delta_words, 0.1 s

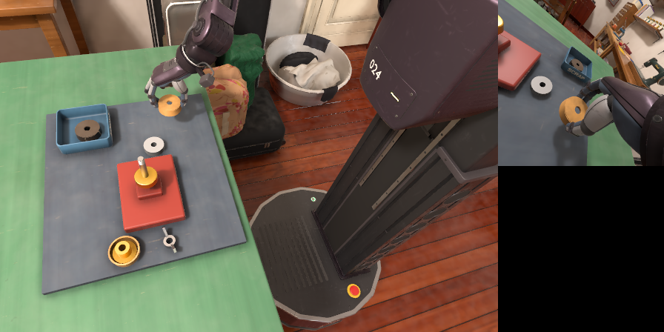R -126 569 541, 0 100 -1, -100 0 -2, 45, tips 13 10 105, 20 68 105, 5 68 105, -8 35 47, -18 35 43. Base. Camera 653, 9 83 55, 99 -10 0

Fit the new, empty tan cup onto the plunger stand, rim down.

R left 2 up 49 near 21 tipaway 0 close 15t501514499i499493499m500494499r500499501l500500500
